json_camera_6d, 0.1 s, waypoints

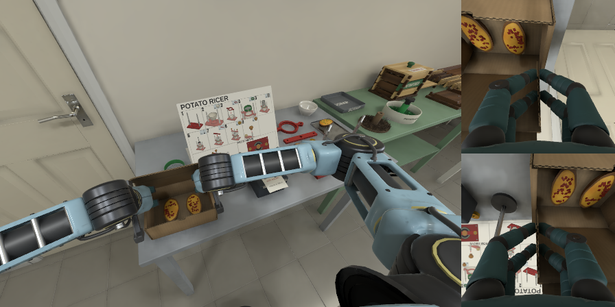R -76 86 571, -22 22 95, -93 25 -27, 0, tips 19 -8 130, 19 5 130, -19 6 131, -19 -8 131. L -253 135 522, -21 22 95, -93 26 -27, 0, tips 19 7 131, 19 -7 131, -19 -5 130, -19 8 130. Base. Head -22 44. Camera 607, 0 -72 -70
{"right": {"position": [-0.076, 0.086, 0.571], "rotation": [0.300, 0.943, -0.146, -0.929, 0.255, -0.268], "gripper": 0.000, "thumb": [0.019, -0.008, 0.130], "index": [0.019, 0.005, 0.130], "middle": [-0.019, 0.006, 0.131], "ring": [-0.019, -0.008, 0.131]}, "left": {"position": [-0.253, 0.135, 0.522], "rotation": [0.306, 0.940, -0.148, -0.928, 0.260, -0.268], "gripper": 0.000, "thumb": [0.019, 0.007, 0.131], "index": [0.019, -0.007, 0.131], "middle": [-0.019, -0.005, 0.130], "ring": [-0.019, 0.008, 0.130]}, "base": [0.000, 0.000, 0.000], "head": [-0.383, 0.768]}

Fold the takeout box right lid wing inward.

{"right": {"position": [-0.072, 0.097, 0.575], "rotation": [0.309, 0.950, -0.046, -0.919, 0.286, -0.271], "gripper": 0.000, "thumb": [0.019, 0.003, 0.125], "index": [0.019, -0.011, 0.121], "middle": [-0.019, -0.013, 0.121], "ring": [-0.019, 0.010, 0.122]}, "left": {"position": [-0.252, 0.146, 0.523], "rotation": [0.255, 0.965, -0.061, -0.937, 0.231, -0.262], "gripper": 0.000, "thumb": [0.019, -0.006, 0.125], "index": [0.019, 0.012, 0.121], "middle": [-0.019, 0.009, 0.123], "ring": [-0.019, -0.006, 0.123]}, "base": [0.000, 0.000, 0.001], "head": [-0.371, 0.769]}
